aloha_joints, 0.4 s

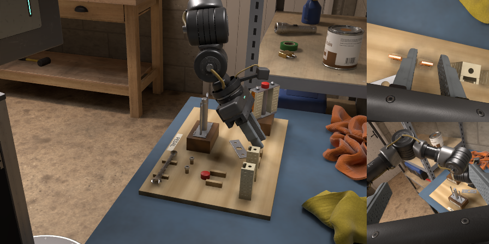R joints 102 44 -53 142 -50 -9 -36, 398 -36 497, 36 90 -23, 91 -40 -15, 110. L joints 95 17 -116 82 -59 -26 -12, 696 188 80, 55 13 -82, 23 -97 0, 30. Torso joints 765. Base. Camera 963 -623 558, -44 77 -46, 87 50 1
[1.654, 0.289, -2.029, 1.425, -1.027, -0.452, -0.215, 0.28, 1.779, 0.765, -0.926, 2.479, -0.875, -0.152, -0.635, 1.00, 0.765, 0.000, 0.000, 0.000]

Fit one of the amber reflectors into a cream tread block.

[1.654, 0.288, -2.028, 1.427, -1.030, -0.453, -0.212, 0.10, 1.778, 0.765, -0.926, 2.479, -0.875, -0.152, -0.635, 1.00, 0.765, 0.000, 0.000, 0.000]
